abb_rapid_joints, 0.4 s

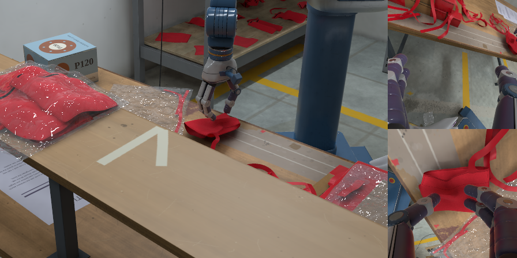R joints 130 35 74 -27 -52 49, 576 -476 831, 1 1 -100, 50 -87 0, 35, tips 0 -27 146, 12 25 147, -12 25 147. L joints 135 -5 101 99 -45 -25, 641 36 911, 43 -70 -57, -66 -68 33, 126, tips 0 75 145, 12 -74 147, -12 -74 147. Torso joints 635. Camera 2009 -675 1598, -87 8 -49, 8 100 2
T_ROB_R: MoveAbsJ [130.1,35.3,74.4,-26.8,-51.8,48.6], vmax, fine, tool0;
T_ROB_R: g_MoveTo 34.9;
T_ROB_R: Set_thumb [0.0,-26.8,145.5];
T_ROB_R: Set_index [11.5,25.2,146.8];
T_ROB_R: Set_middle [-11.5,25.3,147.0];
T_ROB_L: MoveAbsJ [134.8,-5.0,101.0,99.1,-45.3,-25.1], vmax, fine, tool0;
T_ROB_L: g_MoveTo 126.1;
T_ROB_L: Set_thumb [0.0,75.1,145.4];
T_ROB_L: Set_index [11.5,-74.1,146.5];
T_ROB_L: Set_middle [-11.5,-74.1,146.5];
Set_torso [635.3];

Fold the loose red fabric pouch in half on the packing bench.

T_ROB_R: MoveAbsJ [127.6,35.1,74.3,-26.4,-49.9,46.6], vmax, fine, tool0;
T_ROB_R: g_MoveTo 35.0;
T_ROB_R: Set_thumb [0.0,-26.9,145.5];
T_ROB_R: Set_index [11.5,25.3,146.7];
T_ROB_R: Set_middle [-11.5,25.4,147.0];
